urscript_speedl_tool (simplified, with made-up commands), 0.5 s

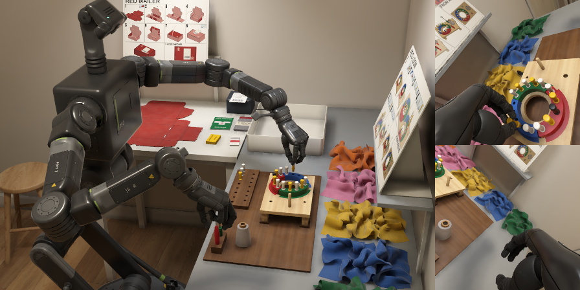R -43 829 1150, 0 100 0, 100 0 -5, 30, tips 15 24 124, 23 69 126, 6 69 125, -10 40 66, -21 39 59. L 219 903 1604, 4 100 -3, -60 4 80, 2, tips 16 -38 124, 24 -54 125, 5 -55 125, -10 -42 56, -22 -42 51. Base. Camera 1039, -2 46 89, 100 5 0

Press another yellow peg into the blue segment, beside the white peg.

right: speedl(in_tool([0.000, 0.000, 0.000, 0.00, 0.00, 0.00]), a=5)
right: rq_move(177)
right: set_thumb([0.000, 0.000, 0.000])
right: set_index([0.000, 0.000, 0.000])
right: set_middle([0.000, 0.000, 0.000])
right: set_ring([0.000, 0.000, 0.000])
right: set_little([0.000, 0.000, 0.000])
left: speedl(in_tool([-0.001, 0.002, 0.022, 0.00, 0.00, 0.00]), a=5)
left: rq_move(255)
left: set_thumb([-0.002, 0.002, 0.001])
left: set_index([0.000, 0.000, 0.000])
left: set_middle([0.000, 0.002, 0.000])
left: set_ring([-0.002, -0.002, 0.000])
left: set_little([0.000, 0.000, 0.000])
set_base([0.000, 0.000, 0.000])
